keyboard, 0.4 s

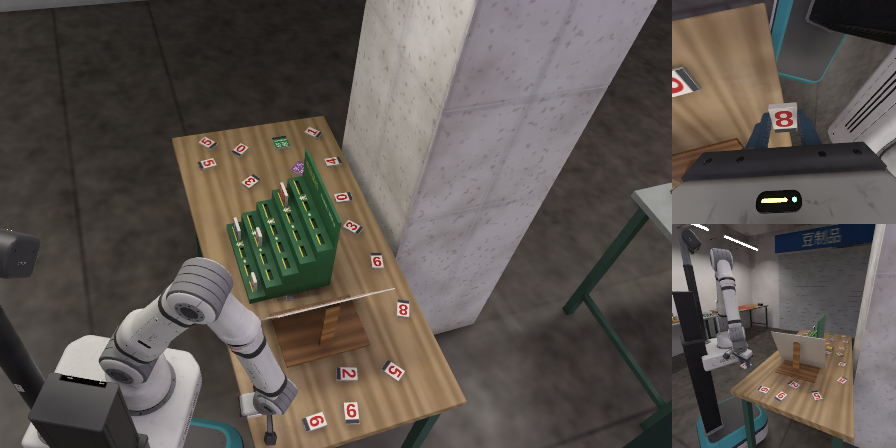R -42 1474 607, -25 94 24, -95 -18 -27, 37. Base. Camera 1572, 9 77 64, 99 -11 0

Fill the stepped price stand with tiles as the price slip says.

> a57 r51 w67 k15 q21 j6 x10
